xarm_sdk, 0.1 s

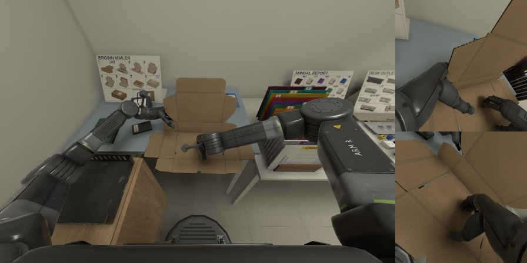R 435 -20 18, -2 0 -100, 98 21 -2, 72, tips 15 3 125, 21 90 125, 4 91 125, -13 91 122, -28 92 108. L 561 116 109, -24 -82 -53, -96 13 24, 96, tips 15 10 124, 21 -109 122, 4 -108 124, -13 -107 122, -27 -102 104. Base. Head 0 49. Camera 70 1 587, 66 0 -75, 0 -100 0
right.set_servo_cartesian([435.3, -20.4, 18.3, -178.8, -0.1, 102.2])
right.set_gripper_position(640)
right.move_thumb(14.9, 3.5, 124.6)
right.move_index(21.3, 90.5, 125.5)
right.move_middle(3.9, 91.0, 125.1)
right.move_ring(-12.8, 91.2, 121.9)
right.move_little(-27.6, 91.6, 108.4)
left.set_servo_cartesian([561.5, 116.3, 109.5, 155.8, -54.8, -77.6])
left.set_gripper_position(850)
left.move_thumb(15.4, 9.9, 123.5)
left.move_index(21.2, -109.3, 122.0)
left.move_middle(3.7, -108.0, 124.3)
left.move_ring(-12.9, -107.0, 121.8)
left.move_little(-27.5, -101.5, 103.8)
base.move(0.0, 0.0, 0.0)
head.move(0.1, 48.7)

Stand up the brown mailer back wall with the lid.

right.set_servo_cartesian([432.9, -20.9, 9.4, -177.2, -0.3, 102.5])
right.set_gripper_position(668)
right.move_thumb(14.7, 3.6, 124.6)
right.move_index(21.2, 90.7, 125.4)
right.move_middle(5.1, 97.5, 126.8)
right.move_ring(-12.7, 90.9, 121.9)
right.move_little(-27.7, 92.2, 108.2)
left.set_servo_cartesian([576.4, 108.0, 107.9, 135.1, -54.8, -47.9])
left.set_gripper_position(846)
left.move_thumb(15.5, 12.3, 123.1)
left.move_index(21.2, -106.9, 123.6)
left.move_middle(3.7, -105.6, 125.5)
left.move_ring(-12.9, -106.5, 121.8)
left.move_little(-28.5, -103.5, 102.8)
base.move(0.0, -0.1, 0.0)
